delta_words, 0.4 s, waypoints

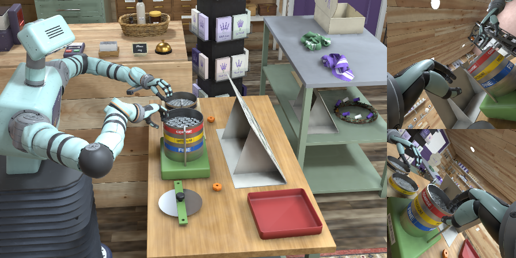R -126 841 1476, 36 88 30, 67 -47 57, 19, tips 13 24 104, 18 55 105, 3 56 105. L -116 883 1756, 59 57 -57, -42 82 39, 22, tips 13 -22 104, 18 -57 105, 3 -56 105. Base. Camera 1847, 0 51 86, 100 1 0

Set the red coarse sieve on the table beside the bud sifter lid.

R right 22 up 4 away 34 tipaway 1 ccw 1 tipright 2 open 2t500498501i499502500m500501500 L right 1t500500500i500500500m500499500 B499499500
